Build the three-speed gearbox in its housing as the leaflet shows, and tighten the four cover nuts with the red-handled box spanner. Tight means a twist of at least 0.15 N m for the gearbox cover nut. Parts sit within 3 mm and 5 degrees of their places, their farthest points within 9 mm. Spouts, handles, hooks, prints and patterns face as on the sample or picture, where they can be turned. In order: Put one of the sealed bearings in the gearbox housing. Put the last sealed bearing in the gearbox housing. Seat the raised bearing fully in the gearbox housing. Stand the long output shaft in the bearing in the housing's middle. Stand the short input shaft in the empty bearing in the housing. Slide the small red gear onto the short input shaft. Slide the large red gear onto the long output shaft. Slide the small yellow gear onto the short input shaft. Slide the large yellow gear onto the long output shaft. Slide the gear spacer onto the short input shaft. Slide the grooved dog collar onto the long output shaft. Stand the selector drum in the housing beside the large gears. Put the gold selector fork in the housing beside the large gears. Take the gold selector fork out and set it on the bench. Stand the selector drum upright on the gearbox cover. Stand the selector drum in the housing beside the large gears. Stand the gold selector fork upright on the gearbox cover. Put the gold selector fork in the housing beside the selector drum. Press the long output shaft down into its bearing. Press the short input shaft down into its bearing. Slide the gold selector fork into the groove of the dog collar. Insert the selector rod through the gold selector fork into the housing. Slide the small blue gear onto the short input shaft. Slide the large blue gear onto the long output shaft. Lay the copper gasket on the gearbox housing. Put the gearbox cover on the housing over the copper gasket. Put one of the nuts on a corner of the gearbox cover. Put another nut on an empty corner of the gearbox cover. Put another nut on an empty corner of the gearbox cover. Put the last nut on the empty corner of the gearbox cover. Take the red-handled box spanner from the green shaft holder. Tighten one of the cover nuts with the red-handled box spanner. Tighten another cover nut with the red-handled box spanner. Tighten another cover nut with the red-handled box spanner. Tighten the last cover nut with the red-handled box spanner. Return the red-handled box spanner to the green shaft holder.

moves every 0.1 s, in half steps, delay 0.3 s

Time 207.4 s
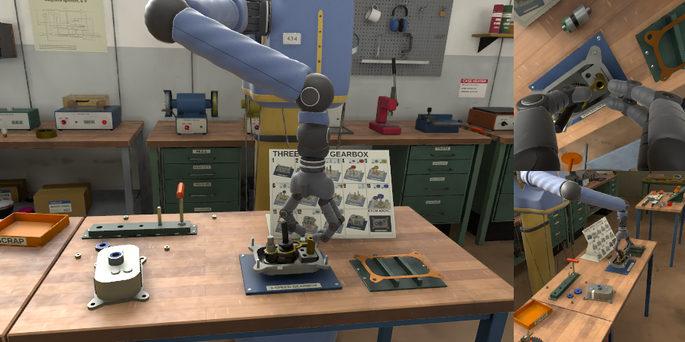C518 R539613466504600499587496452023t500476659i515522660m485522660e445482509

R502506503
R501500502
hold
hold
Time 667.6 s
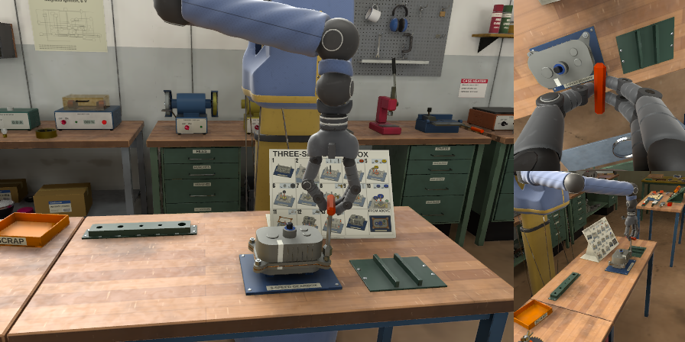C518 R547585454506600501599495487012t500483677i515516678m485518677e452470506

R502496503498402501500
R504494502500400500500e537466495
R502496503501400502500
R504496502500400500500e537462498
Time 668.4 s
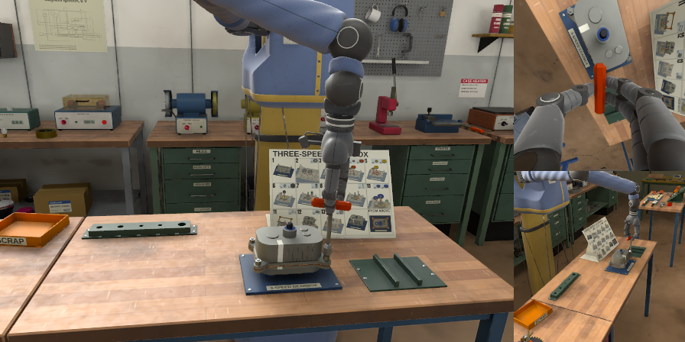C518 R547585454500600506521494597012t500483677i515516678m485518677e464455505

R503496505500394500500t500525488m500478491
R504494502500394500500
R504496502500392500500e532462505
R502496503500392500500
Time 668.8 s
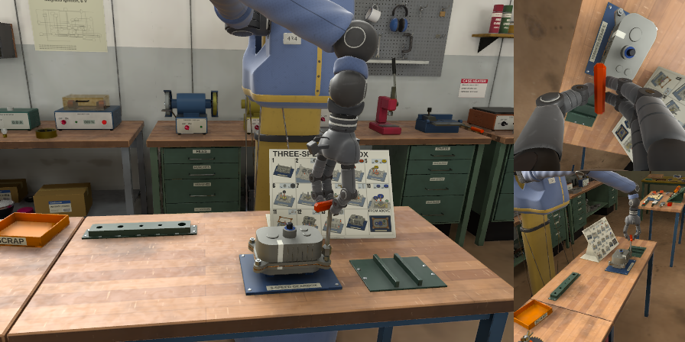C518 R547585454496600504447495585012t500483677i515516678m485518677e471446505

R502496503500392500500e530458509
R500496504500392500500
R500496504500398500500
R502496503500424500500e496498500
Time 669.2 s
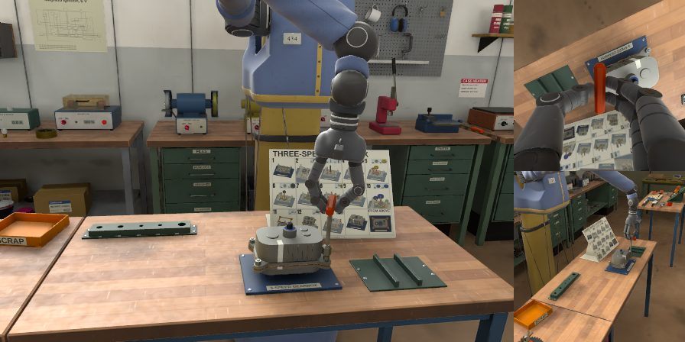C518 R548585454495600500402495521012t500483677i515516678m485518678e477436507

R502500503500450500500e476528492
R500508500500476500500e475538490
R501512502e487534491
R502504503500500500500
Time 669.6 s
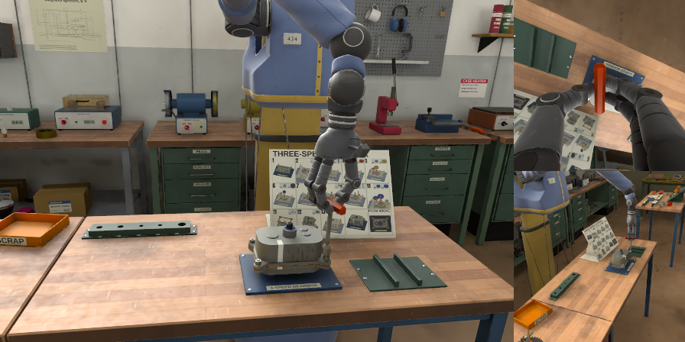C518 R548585454496600496413495451012t500483677i515516678m485518678e480429509

hold
hold
R502496503
R501498502500506500500e495518496
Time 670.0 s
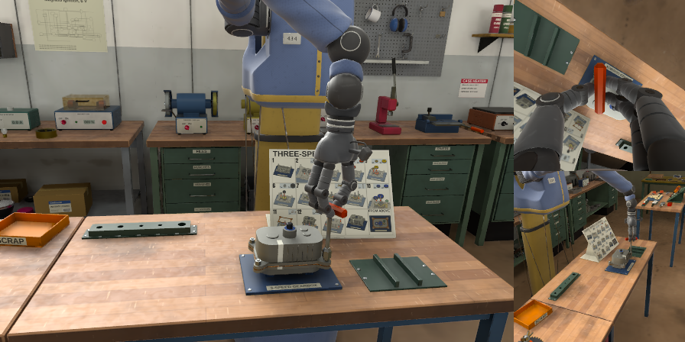C518 R547587454497600496419495442012t500483677i515516678m485518678e476434508

R501500502500528500500e486536493
R501502502500554500500
R503500501500580500500
R501498502500598500500
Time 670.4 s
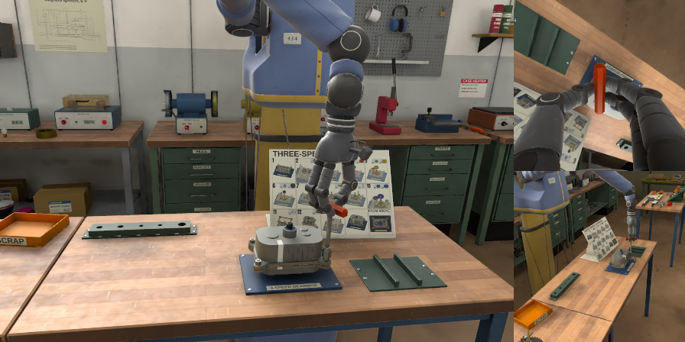C518 R548587454497600496418496444012t500483677i515516678m485518678e475435507

R501498502498604501500
R502498503499606503500
R502498503501606502500e493550493
R501498502500608500500
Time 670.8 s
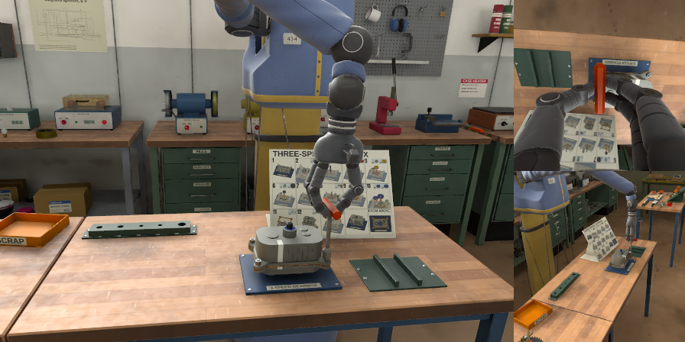C518 R547588454496600499400496495012t500483677i515516678m485518678e471444506

R501498502500606500500
R502498503500604500500e486546497
R501498502500602500500
R501498502500602500500
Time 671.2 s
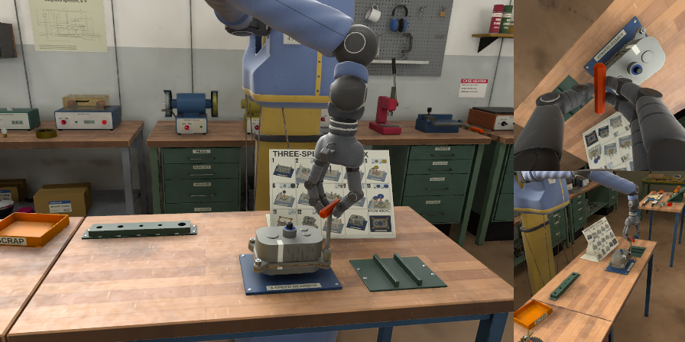C518 R547588454496600502427495569012t500483677i515516678m485518678e467454505

R502498503500604500500e484542501
R502498503500602500500
R502496503500598500500
R502498503500598500500
